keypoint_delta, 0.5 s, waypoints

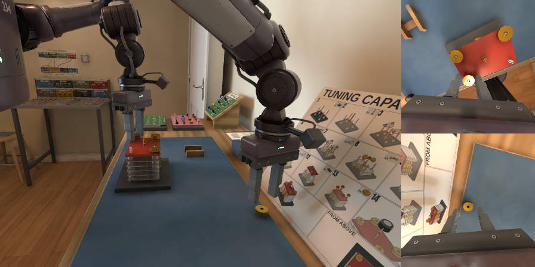R 137 238 392, -1 100 0, -88 0 -47, 41. L -174 183 584, 1 100 0, -34 1 -94, 32. Base. Camera 1148, 1 29 96, 100 -4 0

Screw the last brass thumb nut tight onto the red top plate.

R500500500500499499500499499 L500499500517500528484501470 B499501500
